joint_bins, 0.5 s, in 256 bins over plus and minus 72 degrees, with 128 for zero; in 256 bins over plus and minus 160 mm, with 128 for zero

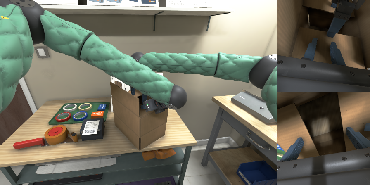R joints 104 25 -97 94 102 -87 -55, 796 15 227, 1 1 -100, -83 -55 -1, 110. L joints 122 11 -118 117 71 -96 -44, 703 -29 231, 66 45 -60, 56 -83 0, 34. Torso joints 603. Base. Camera 154 0 573, 90 2 -44, 2 -100 0

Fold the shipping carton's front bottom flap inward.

128 128 128 129 128 128 129 255 150 109 115 145 129 116 153 78 127 128 128 128
